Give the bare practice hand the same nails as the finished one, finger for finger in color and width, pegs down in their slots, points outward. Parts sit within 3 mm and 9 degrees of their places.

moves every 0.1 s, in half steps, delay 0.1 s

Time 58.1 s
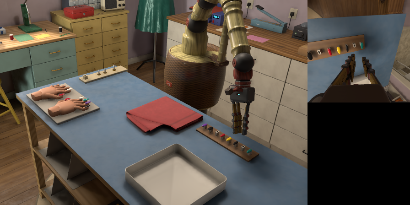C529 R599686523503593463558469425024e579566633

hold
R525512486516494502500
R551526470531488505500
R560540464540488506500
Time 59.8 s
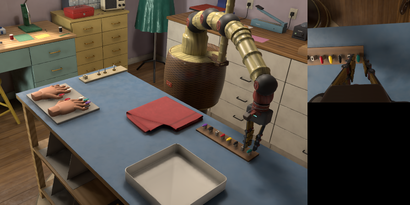C529 R611700516499600499565500424024e588603614

R498498503
hold
hold
hold
hold
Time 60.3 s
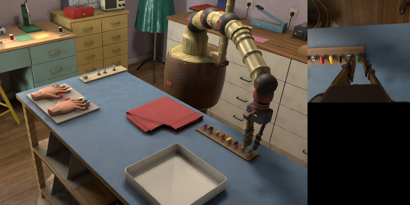C529 R611699517499600499565500424024e588602614

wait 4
R496508502
R496514502502498501500
R496520502
R497520500
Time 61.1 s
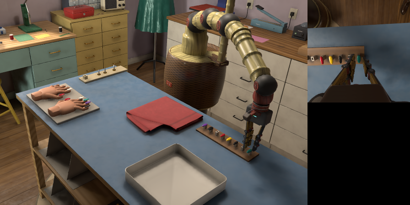C529 R611701517499600500565501424024e588603614

R497516500
R497512500
R497510500
R497508500
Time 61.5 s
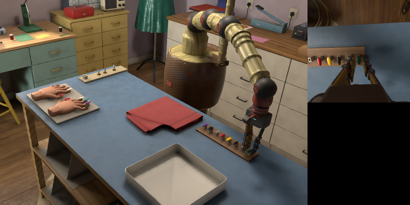C529 R611704517498600500565501424024e588605614

hold
R497502500500500500485
hold
hold
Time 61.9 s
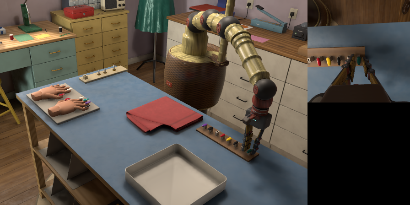C529 R611705517498600500565501424024e588606614

hold
hold
hold
hold
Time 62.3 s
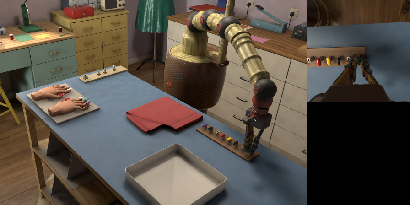C529 R611705517498600500565501424013e588606614

R497502500500500500495
hold
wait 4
R496494502
R496486502
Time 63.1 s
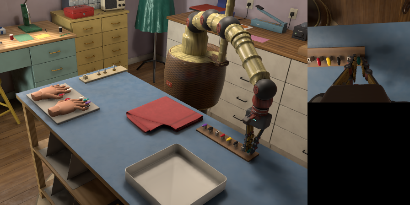C529 R611705517498600500565501424013e588606613

R497472500498500499500
R497464500494500498500
R492452501483502496500
R484446508473502493500
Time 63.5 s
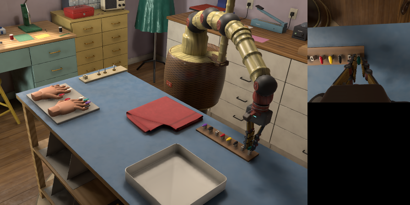C529 R611700517499600498565499424013e588601615

R470446515466504493500
R455452525463508493500
R438464535464514492500
R423470543464518492500
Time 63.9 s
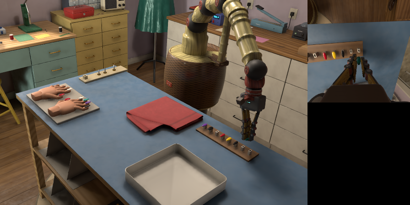C529 R605689519502597476562479425013e583575626

R410480551471526489500
R402488555481534489500
R400496559492538487500
R397502559499540487500
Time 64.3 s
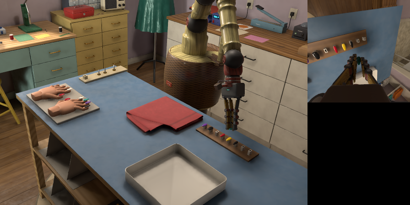C529 R588684530503589455546459421013e574558640

R394504560504540488500
R393502561504540488500
R393502561504542488500
R393502561504542488500
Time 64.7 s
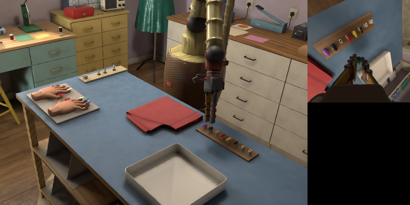C529 R568684542498589454519455413013e566552647

R393502561504542488500
R392500558503542490500
R390500559503540490500
R391502560500540490500
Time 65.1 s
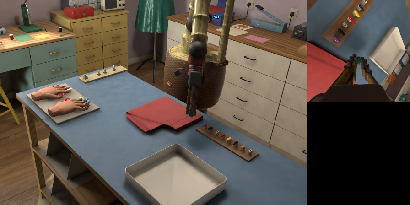C529 R547684555492589456488455411013e558548653

R391502560500542490500
R393502561500540490500
R391500560500540490500
R390500562500540490500
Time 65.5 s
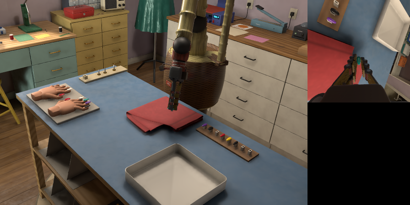C529 R526684567486590458459456420013e550545659

R390500562499540492500
R388500561499540492500
R390500562499540492500
R390500562496542492500
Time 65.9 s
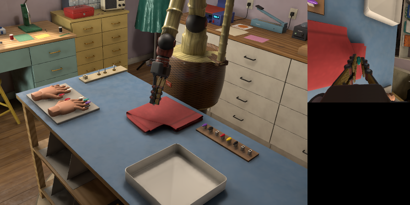C529 R505684580481590461435459436013e542544665

R390500562496542492500
R389500563496542492500
R389500563496542492500
R389502563495542494500
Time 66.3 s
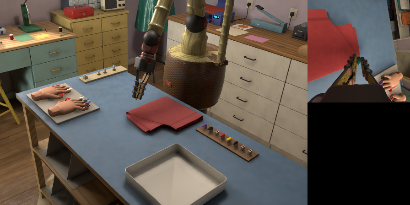C529 R485684593475590465417461460013e534544670

R390502562495542494500
R392502563493542493500
R392500563493542493500
R392500563492542494500
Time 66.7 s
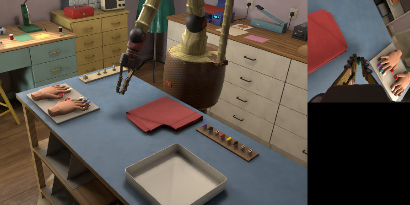C529 R464684605470590468407465488013e525546675

R393502564492542494500
R393502564492542494500
R392502563492542494500
R393502561491542496500
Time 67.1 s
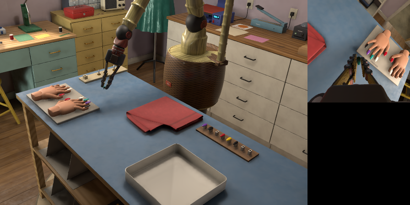C529 R443684618466590472406470517013e517548679

R393502561490542497500
R394502562490542497500
R393502564491540496500
R394502562492540494500
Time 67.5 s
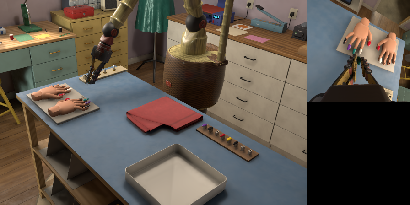C529 R423684630462589476415476546013e507552684

R396506561496538488500
R398514560502536480500
R425512543503524482500
R464508519501512491500
